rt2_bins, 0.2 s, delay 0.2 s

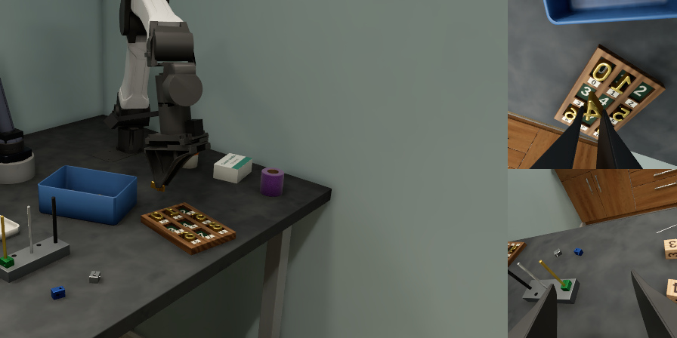R 277 -351 121, 87 34 -36, 28 -94 -19, 75. L 392 47 93, 23 -8 -97, -11 99 -11, 18. Camera 1101 -744 553, -50 78 -37, 82 56 8

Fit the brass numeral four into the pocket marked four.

0 128 128 128 128 128 128 0 143 133 120 131 119 100 228
